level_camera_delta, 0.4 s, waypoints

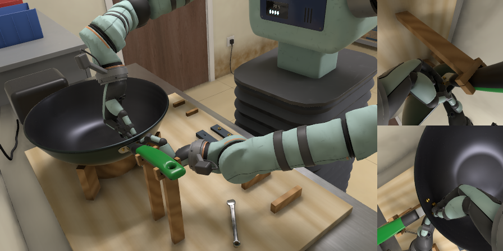R -143 381 547, 58 47 -67, -49 85 17, 0, tips 9 36 105, 17 39 104, 3 43 106. L -132 393 535, -79 -55 27, 54 -83 -11, 0, tips 14 -28 90, 16 -45 91, 5 -37 62. Base. Camera 1397, -4 56 83, 100 7 0

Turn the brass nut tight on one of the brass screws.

R501500499t503502500i500502500m500498499 L502500499443477548499t501494498i501506497m500500496 B500500500
